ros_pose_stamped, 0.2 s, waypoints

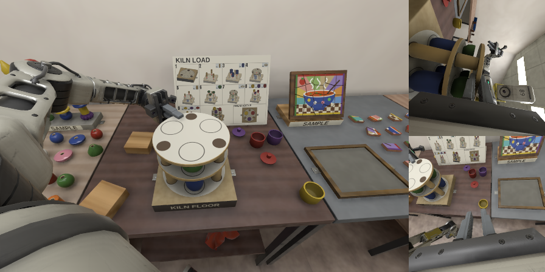R 399 -166 275, 41 50 -77, 77 -64 -1, 19. L 407 317 184, -19 -98 1, 1 1 100, 9. Base. Head 32 43. Camera 111 44 473, 63 39 -68, 53 -85 0
right_pose: {position: {x: 0.3992, y: -0.1662, z: 0.2751}, orientation: {x: -0.851, y: -0.399, z: -0.308, w: 0.148}}
right_gripper: {position: 0.0193}
left_pose: {position: {x: 0.4068, y: 0.3170, z: 0.1836}, orientation: {x: 0.699, y: -0.063, z: -0.071, w: 0.709}}
left_gripper: {position: 0.0094}
base: {forward: 0.0000, left: 0.0000, turn_left: 0.000}
head: {pan: 0.555, tilt: 0.742}

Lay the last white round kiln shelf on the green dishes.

right_pose: {position: {x: 0.3991, y: -0.1661, z: 0.2751}, orientation: {x: -0.851, y: -0.399, z: -0.308, w: 0.148}}
left_pose: {position: {x: 0.4064, y: 0.3168, z: 0.1830}, orientation: {x: 0.698, y: -0.062, z: -0.076, w: 0.709}}
left_gripper: {position: 0.0049}
head: {pan: 0.556, tilt: 0.739}
